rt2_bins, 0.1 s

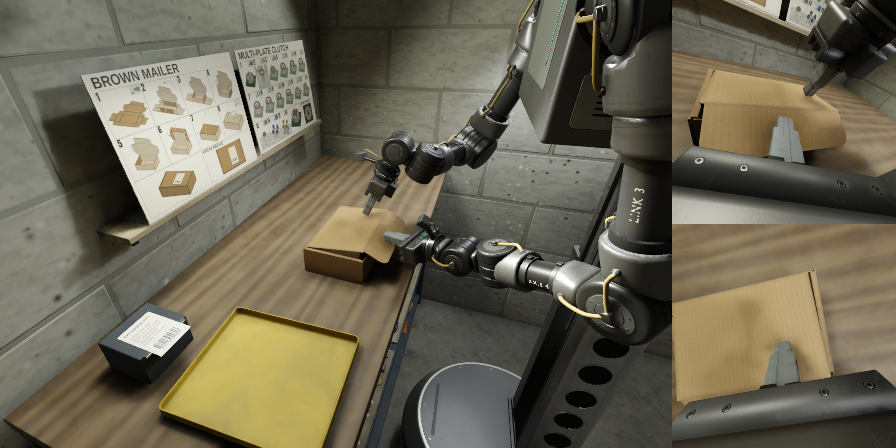R 464 -114 114, 37 -1 -93, -3 -100 0, 0. L 379 -22 96, 87 -44 -21, -43 -90 9, 0. Base. Camera 245 743 604, 30 -80 -52, -94 -33 -3

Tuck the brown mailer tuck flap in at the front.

0 128 128 128 128 128 128 254 127 128 128 128 128 128 255 128 128 128
